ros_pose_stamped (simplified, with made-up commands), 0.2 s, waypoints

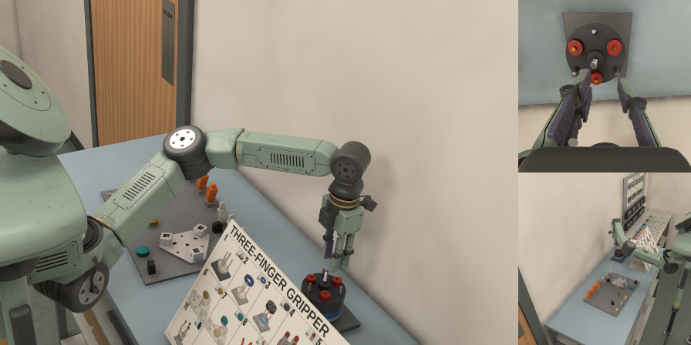R 759 -162 159, 1 0 -100, 8 100 0, 35. Base. Camera -15 -936 1014, 49 70 -52, 84 -53 9
pose: {position: {x: 0.7591, y: -0.1616, z: 0.1587}, orientation: {x: 0.042, y: 0.999, z: 0.000, w: 0.005}}
gripper: {position: 0.0350}
base: {forward: 0.0000, left: 0.0000, turn_left: 0.000}

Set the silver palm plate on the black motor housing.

pose: {position: {x: 0.7297, y: -0.1172, z: 0.1757}, orientation: {x: 0.042, y: 0.999, z: 0.000, w: 0.004}}
gripper: {position: 0.0374}
